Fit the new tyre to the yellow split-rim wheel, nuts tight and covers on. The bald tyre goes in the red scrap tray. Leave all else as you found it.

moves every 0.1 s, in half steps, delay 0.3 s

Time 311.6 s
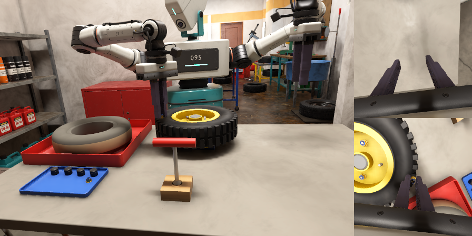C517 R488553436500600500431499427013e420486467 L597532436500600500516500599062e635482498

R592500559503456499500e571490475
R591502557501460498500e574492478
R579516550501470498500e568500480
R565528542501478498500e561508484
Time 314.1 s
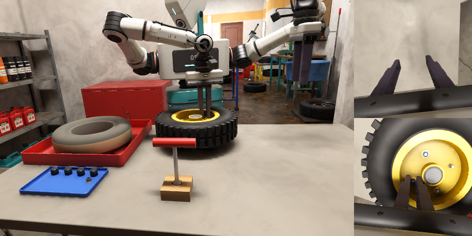C517 R522565459500600500401500512013e450477461 L597532436500600500516500599062e635482498

R500498500500614500500e515464521
R500498500500614500500
R500498500500614500500e519464527
R500498500500614500500
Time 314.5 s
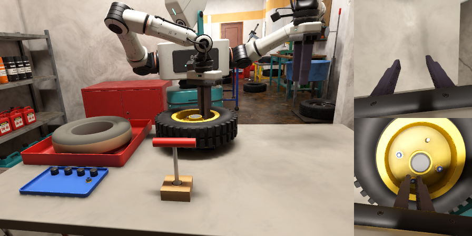C517 R522565459500600500436500577013e452472464 L597532436500600500516500599062e635481498

R500498500499614502500e524464531
R500498500500612500500
R500498500500612500500e516478519
R500498500500614500500e508492507
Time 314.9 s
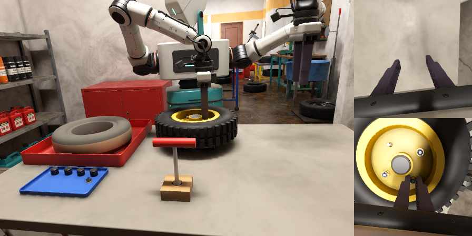C517 R522565459500600500530500596013e457462471 L597532436500600500516500599062e635482498

R500498500500614500500e500500500
R500498500500614500500e499502497
R500498500500614500500e499500497
R500498500500612500500e500500500
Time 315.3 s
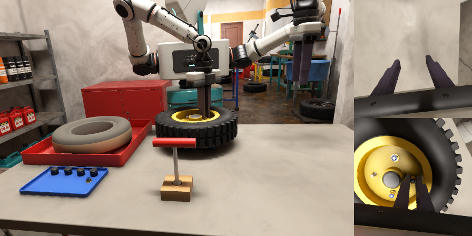C517 R522565459500600500592500539013e459459474 L597532436500600500516500599062e635482498

R500498500500612500500e501500503
R500498500500614500500e501498503
R500498500500612500500e500498500
R500498500500596500500
